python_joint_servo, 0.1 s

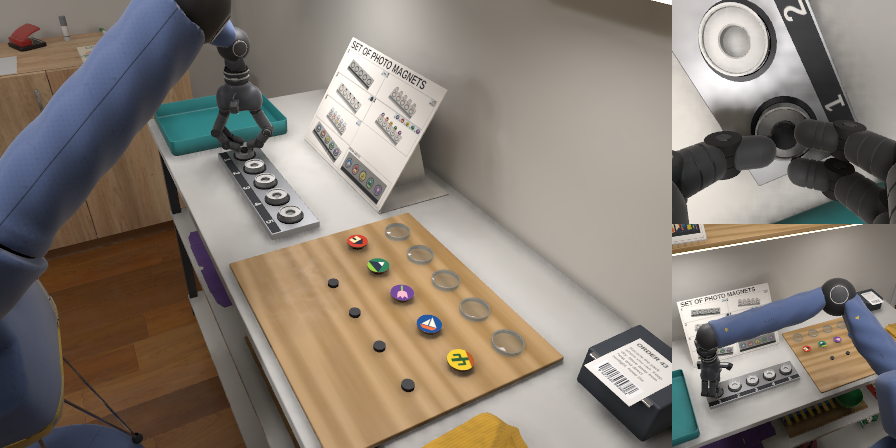R joints 128 -15 -113 79 -62 41 38, 673 356 39, 1 1 -100, -87 50 0, 10, tips 0 -17 159, 15 17 161, -15 14 159. Torso joints 372. Base. Camera 338 -868 672, 36 74 -57, 90 -44 0
arm.servo_j([2.238, -0.269, -1.971, 1.387, -1.085, 0.723, 0.661])
arm.gripper.move(0.010)
arm.move_thumb(0.000, -0.017, 0.159)
arm.move_index(0.015, 0.017, 0.161)
arm.move_middle(-0.015, 0.014, 0.159)
torso.move(0.372)
base.move(0.000, 0.000, 0.000)

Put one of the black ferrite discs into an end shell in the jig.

arm.servo_j([2.235, -0.268, -1.971, 1.391, -1.083, 0.719, 0.663])
arm.gripper.move(0.009)
arm.move_index(0.015, 0.017, 0.160)
arm.move_middle(-0.015, 0.013, 0.159)
